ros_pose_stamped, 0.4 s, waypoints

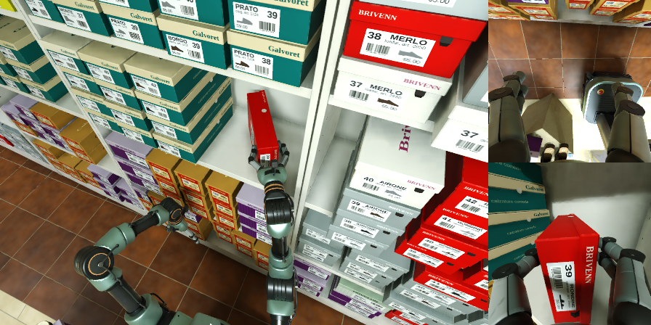R 647 60 1143, 86 52 4, 52 -86 0, 62, tips 0 -43 145, 12 36 146, -12 36 147. L 410 362 650, 0 0 -100, 0 -100 0, 126, tips 0 75 145, 12 -74 147, -12 -74 147. Camera 54 -191 1886, 53 31 -79, 45 -89 -5
right_pose: {position: {x: 0.6473, y: 0.0597, z: 1.1431}, orientation: {x: -0.668, y: -0.187, z: -0.694, w: 0.192}}
right_gripper: {position: 0.0621}
right_thumb: {thumb_x: 0.0000, thumb_y: -0.0430, thumb_z: 0.1452}
right_index: {index_x: 0.0115, index_y: 0.0362, index_z: 0.1460}
right_middle: {middle_x: -0.0115, middle_y: 0.0361, middle_z: 0.1474}
left_pose: {position: {x: 0.4099, y: 0.3616, z: 0.6497}, orientation: {x: 1.000, y: 0.000, z: -0.001, w: 0.001}}
left_gripper: {position: 0.1261}
left_thumb: {thumb_x: 0.0000, thumb_y: 0.0751, thumb_z: 0.1454}
left_index: {index_x: 0.0115, index_y: -0.0741, index_z: 0.1465}
left_middle: {middle_x: -0.0115, middle_y: -0.0741, middle_z: 0.1465}

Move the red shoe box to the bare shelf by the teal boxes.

right_pose: {position: {x: 0.6481, y: 0.0602, z: 1.1404}, orientation: {x: -0.670, y: -0.187, z: -0.693, w: 0.191}}
right_gripper: {position: 0.0705}
right_thumb: {thumb_x: 0.0000, thumb_y: -0.0479, thumb_z: 0.1452}
right_index: {index_x: 0.0115, index_y: 0.0404, index_z: 0.1461}
right_middle: {middle_x: -0.0115, middle_y: 0.0408, middle_z: 0.1475}
left_pose: {position: {x: 0.4104, y: 0.3618, z: 0.6503}, orientation: {x: 1.000, y: 0.000, z: -0.001, w: 0.001}}
